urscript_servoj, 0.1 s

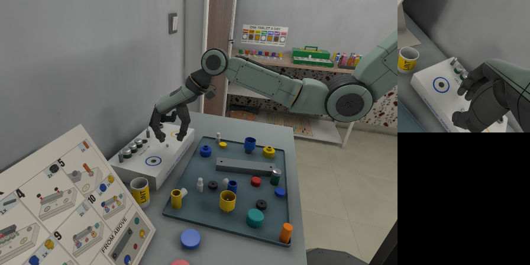R joints 10 25 81 10 -69 -17, 740 -59 916, 1 -1 -100, 99 11 1, 35, tips 20 29 148, 31 83 150, 8 83 150, -14 48 79. Torso joints 727. Base. Camera 581 572 1291, 10 -87 -49, -99 -13 4
servoj([0.1671, 0.4382, 1.4053, 0.1756, -1.2125, -0.2926])
rq_move(178)
set_thumb([0.020, 0.029, 0.148])
set_index([0.031, 0.083, 0.150])
set_middle([0.008, 0.083, 0.150])
set_ring([-0.014, 0.048, 0.079])
set_torso([0.727])
set_base([0.000, 0.000, 0.0000])

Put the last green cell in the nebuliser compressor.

servoj([0.2036, 0.3064, 1.6010, 0.2722, -1.3167, -0.4278])
rq_move(177)
set_thumb([0.020, 0.029, 0.149])
set_ring([-0.014, 0.049, 0.079])
set_base([0.000, 0.000, 0.0001])
